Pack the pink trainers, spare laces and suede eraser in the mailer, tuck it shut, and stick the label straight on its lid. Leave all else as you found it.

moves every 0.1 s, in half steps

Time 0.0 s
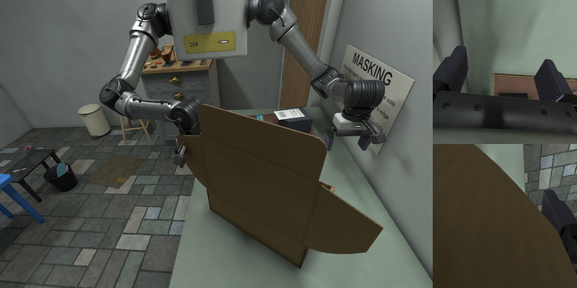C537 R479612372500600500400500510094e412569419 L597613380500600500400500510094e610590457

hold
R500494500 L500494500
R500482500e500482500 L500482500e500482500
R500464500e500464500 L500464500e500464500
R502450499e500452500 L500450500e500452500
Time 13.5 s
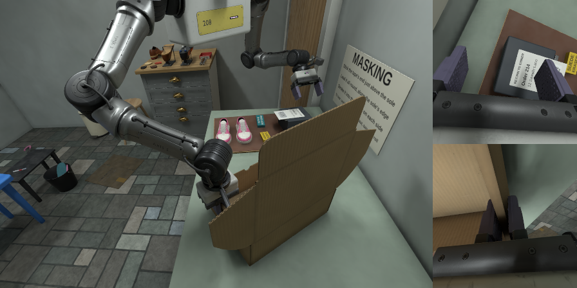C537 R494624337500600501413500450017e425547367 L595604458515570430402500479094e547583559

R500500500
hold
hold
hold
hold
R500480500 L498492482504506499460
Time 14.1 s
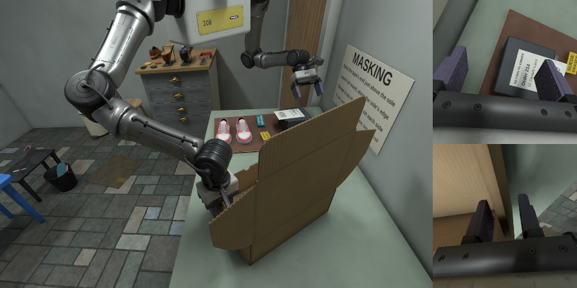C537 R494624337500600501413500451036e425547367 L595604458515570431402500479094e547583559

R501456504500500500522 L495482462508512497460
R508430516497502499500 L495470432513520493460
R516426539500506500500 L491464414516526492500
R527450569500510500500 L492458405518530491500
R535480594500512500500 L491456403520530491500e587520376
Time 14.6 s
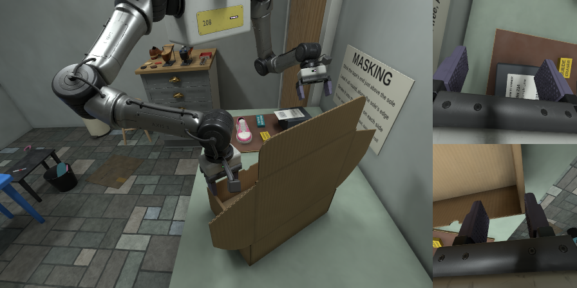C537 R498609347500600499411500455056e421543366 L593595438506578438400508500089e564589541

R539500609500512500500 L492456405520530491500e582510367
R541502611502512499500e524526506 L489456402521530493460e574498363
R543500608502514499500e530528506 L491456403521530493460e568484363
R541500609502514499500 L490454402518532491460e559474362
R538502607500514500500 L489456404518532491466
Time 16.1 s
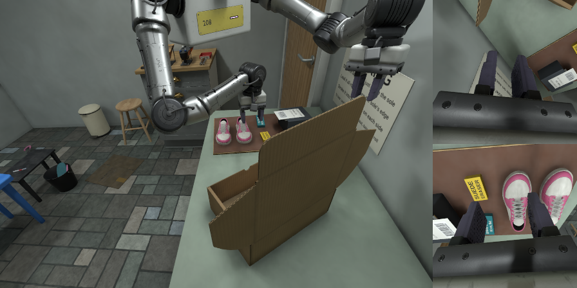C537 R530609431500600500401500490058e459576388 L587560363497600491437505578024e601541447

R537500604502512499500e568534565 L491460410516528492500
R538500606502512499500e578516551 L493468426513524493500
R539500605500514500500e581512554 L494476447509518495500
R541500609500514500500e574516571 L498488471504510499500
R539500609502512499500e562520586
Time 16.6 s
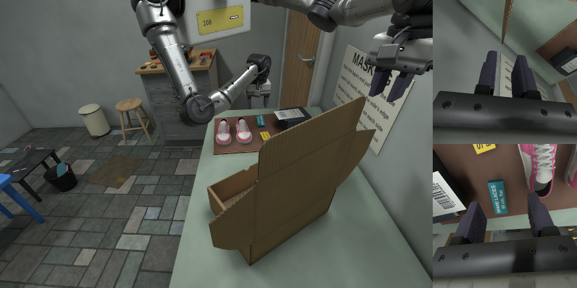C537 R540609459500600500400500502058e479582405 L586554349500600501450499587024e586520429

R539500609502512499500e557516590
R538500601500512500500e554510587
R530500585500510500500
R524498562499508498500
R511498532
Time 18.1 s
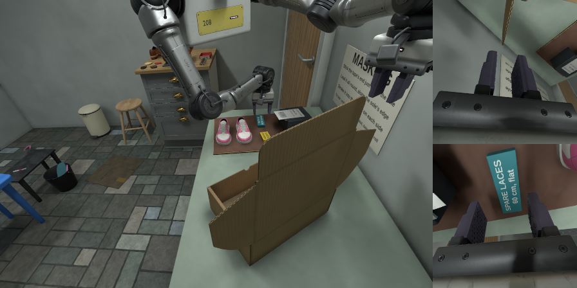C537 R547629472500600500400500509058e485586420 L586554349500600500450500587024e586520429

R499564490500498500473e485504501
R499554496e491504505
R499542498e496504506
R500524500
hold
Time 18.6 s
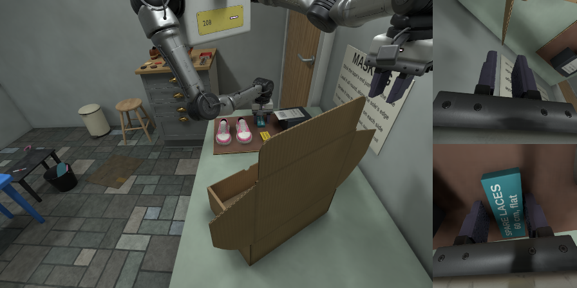C537 R547640472500600500400500508045e483587421 L586554349500600500450500587024e586520429

hold
hold
hold
hold
R500478500
R500452500
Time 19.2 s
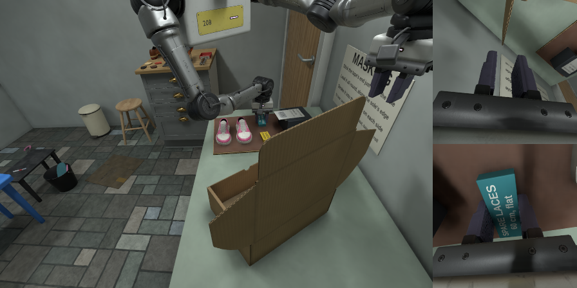C537 R547636472500600500400500508035e483587421 L585554349500600500450500587024e586520429

R500420500
R501398497e517488481
R499390485500498500500e520482474
R496398465500496500500e514480463
R490430431501492502500e496480442
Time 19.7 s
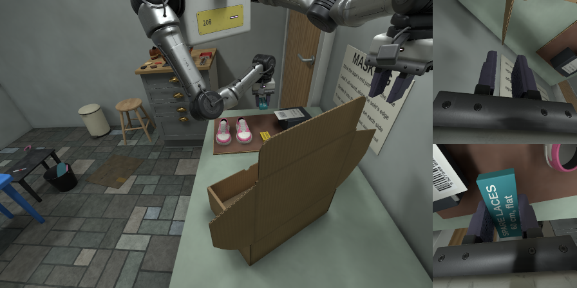C537 R546611467501600500400501506035e486584416 L586554349500600500450500587024e586520429

R489466402501488502500
R487488386501484502500
R486496382500484500500
R486500384500484500500
R486502382498484501500e455462421
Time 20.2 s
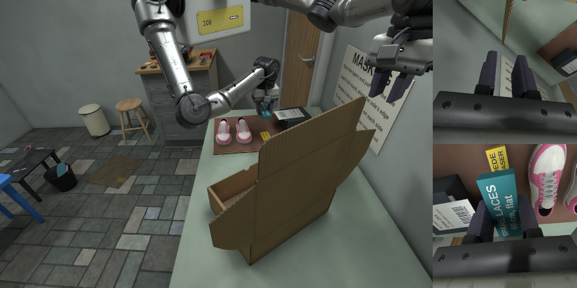C537 R543609438500600501400500492035e477577395 L586554349500600500450500587024e586520429

R488502383498484501500e456458424
R488500383500486500500e452458432
R486500384500486500500e451458441
R486500384500486500500e453458447
R486500384500484500500e457458450
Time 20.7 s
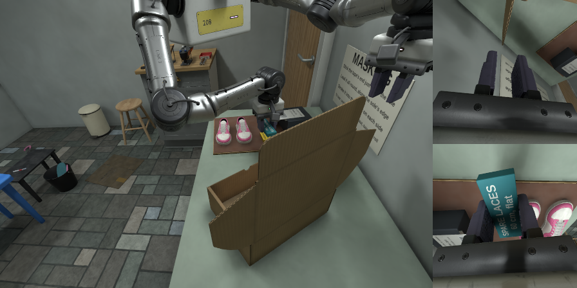C537 R540609407500600500402500479035e465566378 L586554348500600500450500587024e586520429

R486500384500484500500
R486500384498484501500
R486500384498486501500
R486500384499486498500
R486500384500484500500
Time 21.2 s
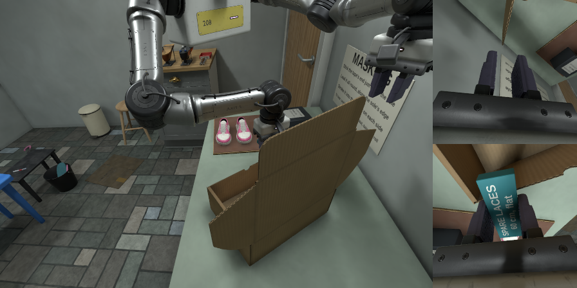C537 R536609377500600500406500466035e456557369 L586554349500600500450500587024e586520429

R486500384500484500500
R489500385500484500500
R487500386499484498500e495468480
R486500390498486501500e502468482
R489498410498488501500
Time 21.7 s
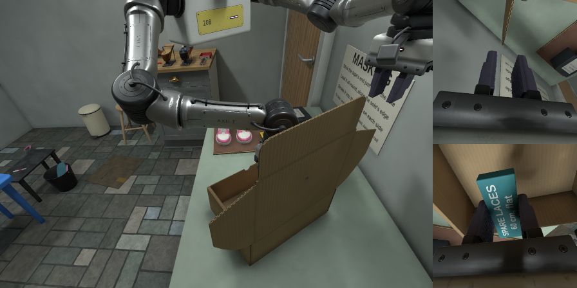C537 R533609348500600500412500453035e454548364 L585554348500600500450500587024e586520429

R492500437500492500500
R496500470500496500500
R499500490
hold
R500500500
R500504500
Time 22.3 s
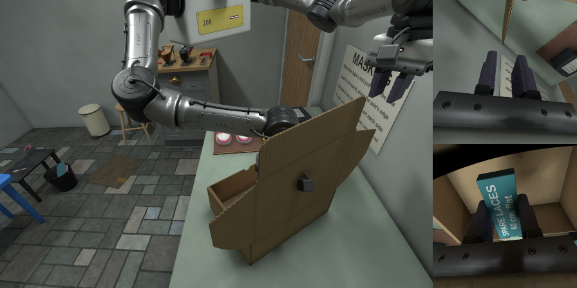C537 R532609342500600500413500451035e455547363 L586554349500600500450500587024e586520429

R503522497
R504544494
R506574492
R507594489
R507600491
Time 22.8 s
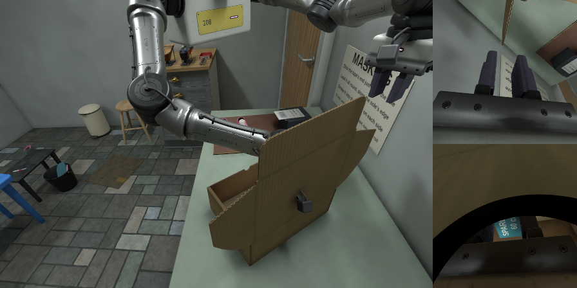C537 R533626340500600501413500451035e460552366 L586554349500600500450500587024e586520429

R504592494
R501576497
R500558500500498500515
R500532500
hold
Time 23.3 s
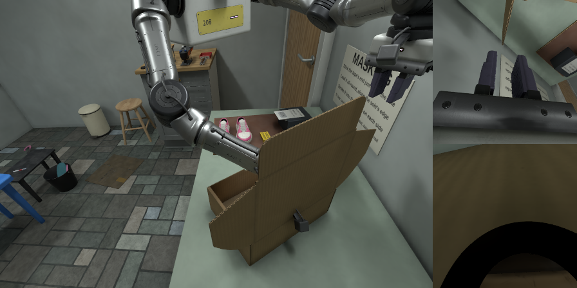C537 R534641339500600501413500450042e468559373 L586554349500600500450500587024e586520429

hold
R500500500
hold
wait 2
R500480500e487488488
R500456500e476478479
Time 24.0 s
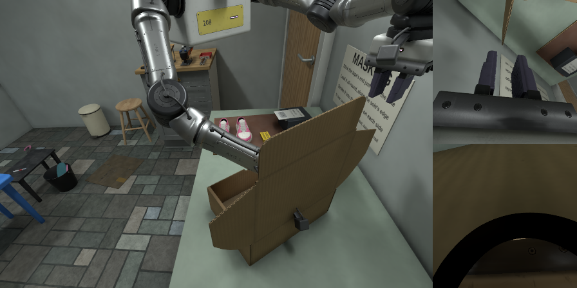C537 R534638340500600500413500450050e467558372 L586554349500600500450500587024e586520429

R499426496e467470472
R499404498e461462469
R501392502e463458468
R503394508500502500508e469460473
R506418540500506500500
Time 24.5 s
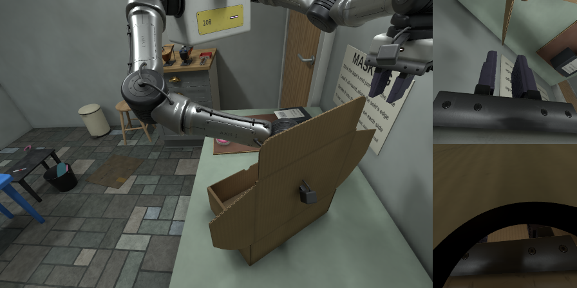C537 R534613340500600500413500451051e458549364 L586554348500600500450500587024e586520429

R508448576500508500500
R511480602502512499500
R511494609502512499500
R512500610500512500500
R512502612501512502500
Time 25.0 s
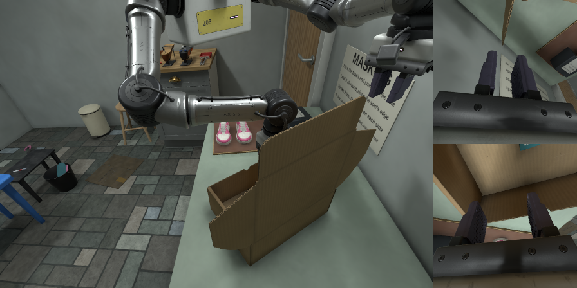C537 R536609367500600499408500460058e455552366 L585554349500600500450500587024e586520429

R514502612501514502500e517526517
R512502610502514499500e519526519
R511500609500512500500
R512502610500512500500
R514500612500512500500
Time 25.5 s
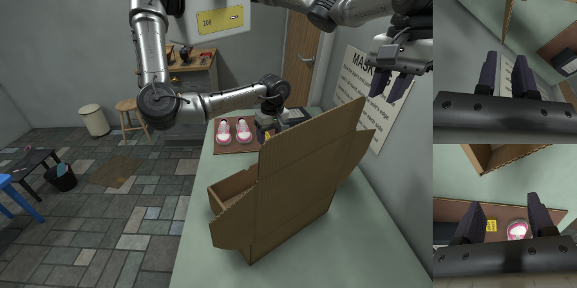C537 R540609395500600499404500471058e460560372 L586554349500600500450500587024e586520429

R512502610502512499500
R512500610502512499500
R512500610500514500500
R512500610500514500500e545534548
R512502610500512500500
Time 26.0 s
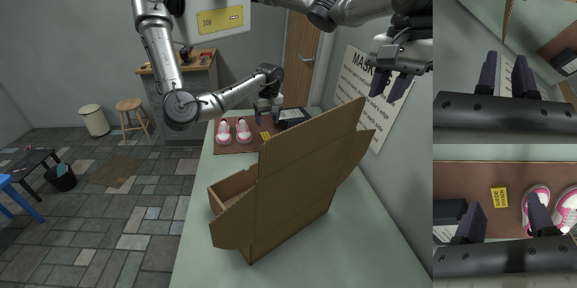C537 R543609424500600500401500483058e470570383 L586554349500600500450500587024e586520429

R510502607501512502500
R512500604503512501500
R509500584502510499500
R506500559500506500500
R502500529
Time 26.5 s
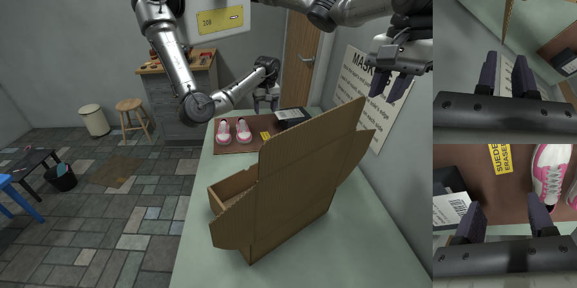C537 R545609445500600500400500491058e480577397 L585554349500600500450500587024e586520429

R501500510
hold
hold
R502514493
R501530485
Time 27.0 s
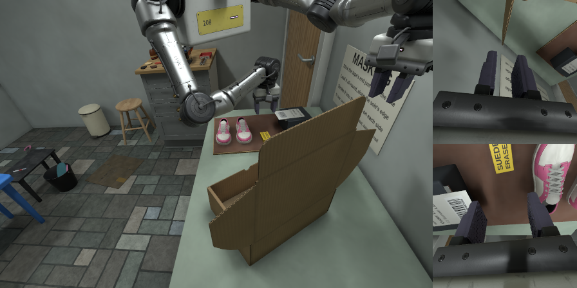C537 R545611445500600500400500491058e480578398 L586554349500600500450500587024e586520429

R501552474e481500488
R501566468e479500488
R502574465e478502493
R503574471e483506500
R502570482e487508505
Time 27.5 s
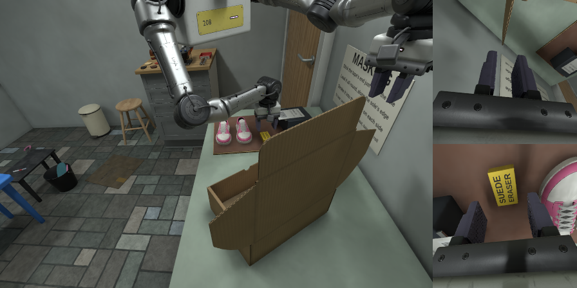C537 R546629438499600500400500491058e476578397 L586554349500600500450500587024e586520429

R500566489499498498473
R499554496
R499540498500500500500
R500522500
hold
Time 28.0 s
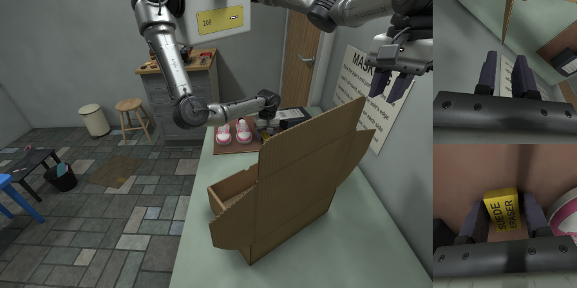C537 R546639437500600500400500490045e474581399 L586554349500600500450500587024e586520429

hold
hold
hold
hold
R500480500
R500456500
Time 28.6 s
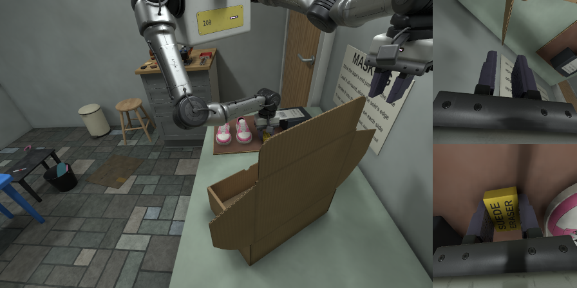C537 R546637437500600500400500490035e474580399 L585554349500600500450500587024e586520429

R502428499e505484479
R501408497e510480473
R499396492e512476468
R497402480500498500500
R493424450500492500500
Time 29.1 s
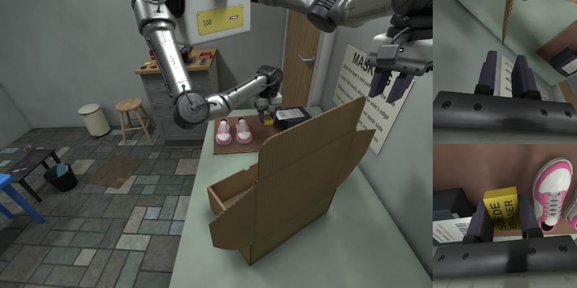C537 R545613434501600500401501489035e476575392 L586554349500600500450500587024e586520429

R488452419501488502500
R483478400501488502500
R486494395500488500500
R485500393500486500500
R485500393500486500500e459458451
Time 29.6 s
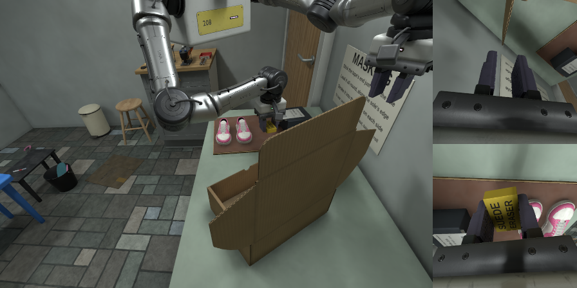C537 R541609408500600501403500477035e467567379 L586554349500600500450500587024e586520429

R485500391498486501500e461456455
R485500391498486501500e463460460
R483500393500488500500e465466468
R483500393499488498500e468466471
R485500393499486498500
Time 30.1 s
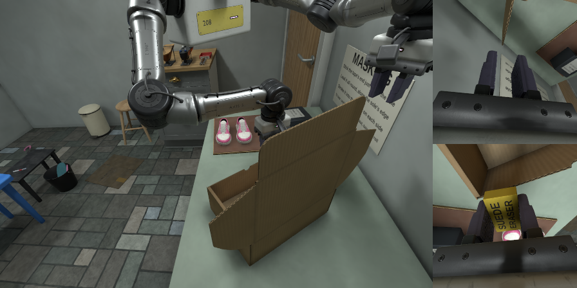C537 R537609380500600500406500466035e457556369 L585554349500600500450500587024e586520429

R485500393500486500500
R485500393500486500500
R484500395498486501500
R484500395498486501500
R486500401500488500500
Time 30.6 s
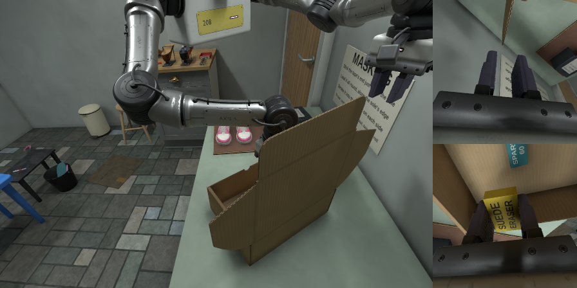C537 R533609352500600500411500454035e454549364 L586554349500600500450500587024e586520429

R488500419500490500500
R493498443
R496500472498496501500
hold
R500500500
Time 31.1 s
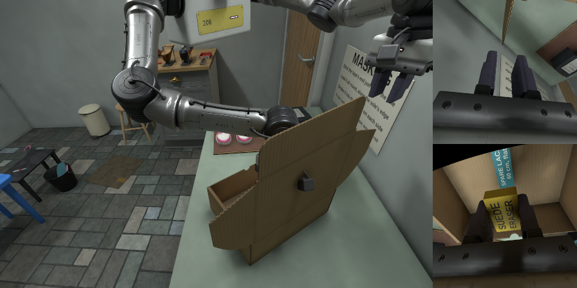C537 R532609342500600500413500450035e454547363 L586554349500600500450500587024e586520429

hold
R500502500
R501518497
R504540492
R507566489
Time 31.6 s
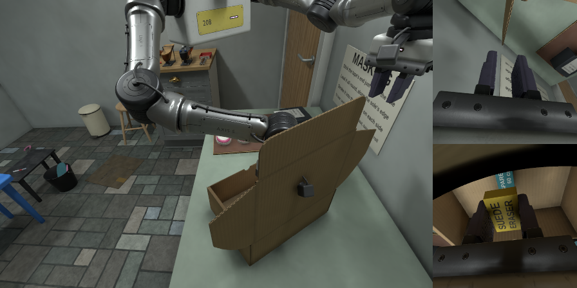C537 R532614341500600500413499450035e456548364 L585554349500600500450500587024e586520429

R509584488e535526520
R507590491e537528521
R504584494
R501570497
R500552500499500498515
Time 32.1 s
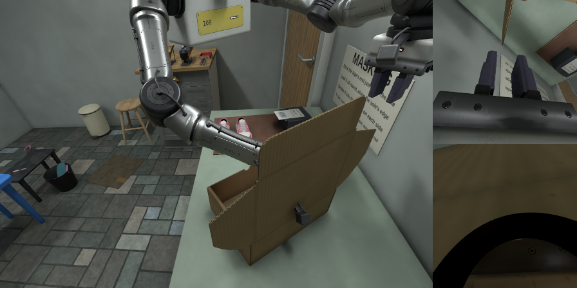C537 R534635339500600500413500450035e465556369 L586554349500600500450500587024e586520429

R499526498
R500510500500500500500
hold
hold
hold
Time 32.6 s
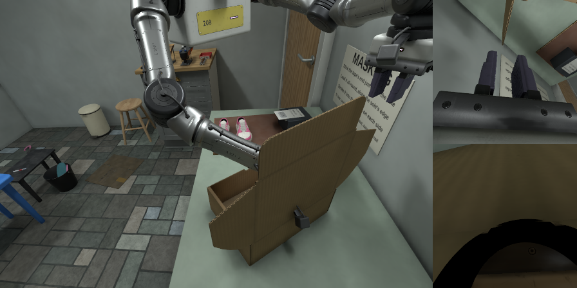C537 R534637339500600500413500450050e466557371 L586554349500600500450500587024e586520429

hold
hold
R500480500
R500456500
R499426498
R500406500500500500532
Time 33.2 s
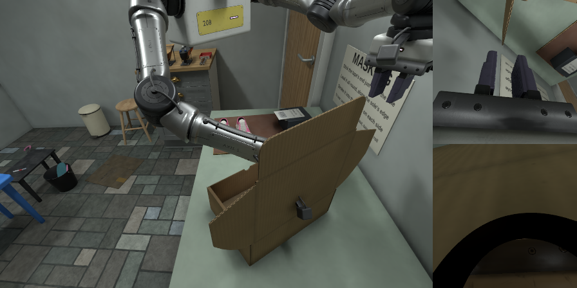C537 R534627339500600500413500450050e462554368 L586554349500600500450500587024e586520429

R498396507e466456470
R499402522502504499500e467460473
R495434557503508501500
R492470590503512501500
R490492610503514501500
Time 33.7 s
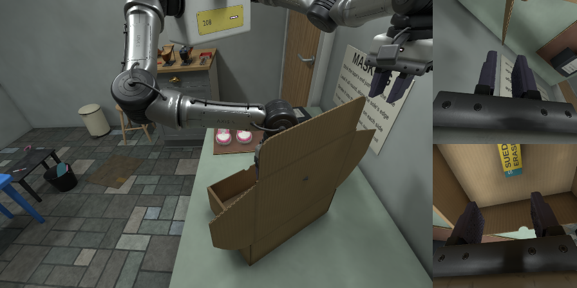C537 R532609353500600500410500456070e453548363 L586554349500600500450500587024e586520429

R491500612503516501500
R493502611503516501500
R492504613504516501500
R491502612504516501500e495526517
R492500609503516501500e500526519
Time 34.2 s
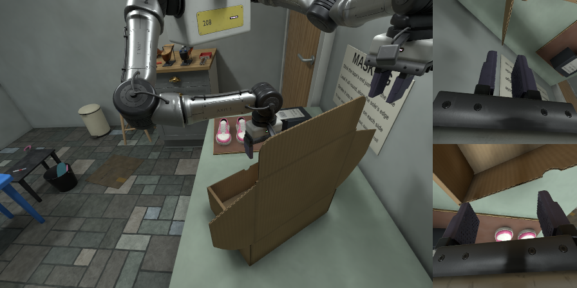C537 R530609381500600502405500470082e450555368 L585554349500600500450500587024e586520429

R492500609503516501500e506530523
R491502612502514499500e507536527
R491502612502514499500e513538529
R493500611503516501500
R492500609503516501500 L500498500
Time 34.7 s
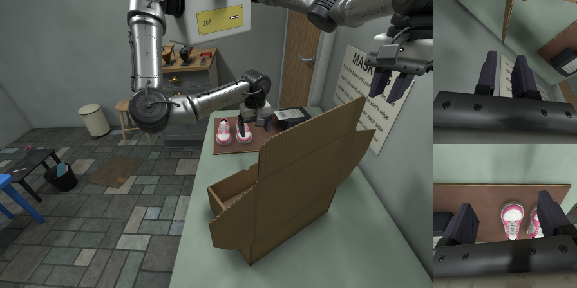C537 R528609410500600504401500483082e452564375 L586554349500600500450500587024e586520429

R492500609503516501500
R490500610503516501500
R492502609503514501500
R490502610502514499500e528544556
R491500612502516499500e528542560
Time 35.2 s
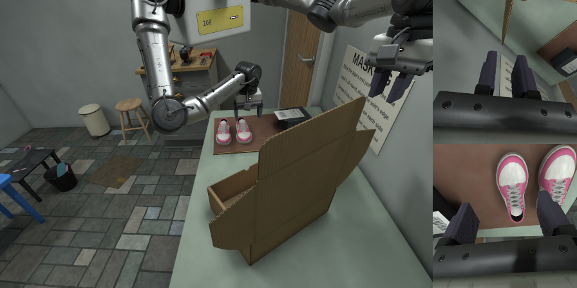C537 R525609438500600505400500497082e459576388 L585554349500600500450500587024e586520429

R492500609503516501500e528540566
R493500605503514501500e525540570
R493500583502510499500e519532559
R495500557502508499500e513522542
R497500529
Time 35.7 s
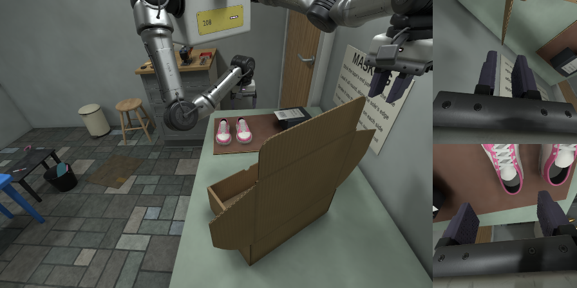C537 R524609460501600507400500508082e465585404 L585554349500600500450500587024e586520429

R499500509
hold
hold
R497516484500494500500
R495534468500488500500
R490556455500484500500
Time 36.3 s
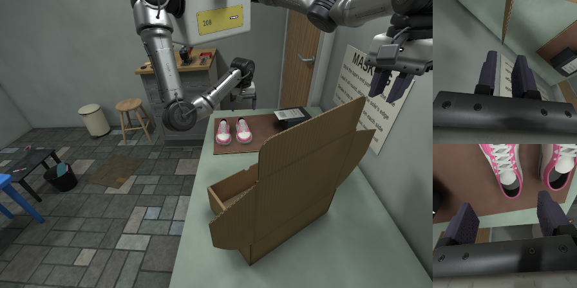C537 R523613457500600507400500504082e463584402 L585554349500600500450500587024e586520429

R493570456500484500500
R493578469500488500500e474490480
R497578484500494500461e483498495
R499568496e489504506
R500554500
